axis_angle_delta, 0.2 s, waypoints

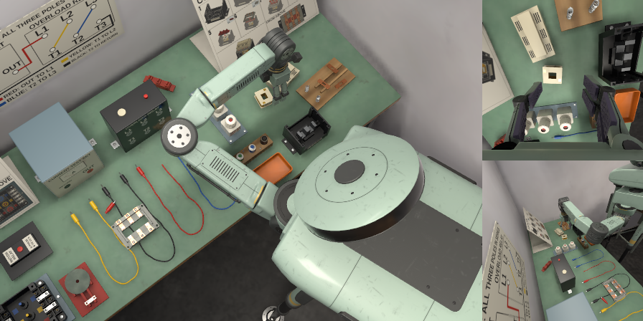R 495 -337 118, -1 1 -100, -88 47 1, 72. Base. Camera 180 390 1623, 17 -30 -94, -84 -54 2

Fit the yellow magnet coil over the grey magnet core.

position: 2.4 -0.5 -2.4; rotation: -0.04 -0.34 -0.94 1.6
base: 0.0 0.0 0.0
